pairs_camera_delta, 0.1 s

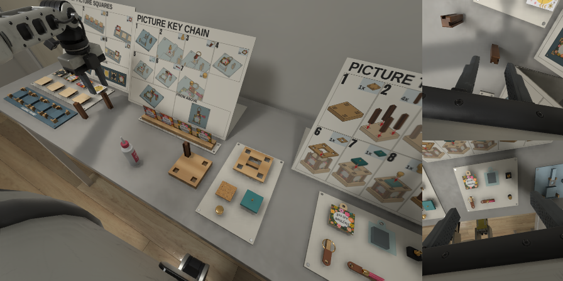R 388 37 226, 0 64 77, 91 32 -27, 110. L -380 -182 634, 0 64 77, 42 -70 58, 40. Base. Head 25 50. Camera 462, 0 -64 -77

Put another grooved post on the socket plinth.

L: position x=+2 y=+6 z=+12 rotation rx=+0.0 ry=+0.4 rz=+0.4 | base forward=+0 left=+0 turn_left=+0.0 | head pan=-0.1 tilt=+0.0
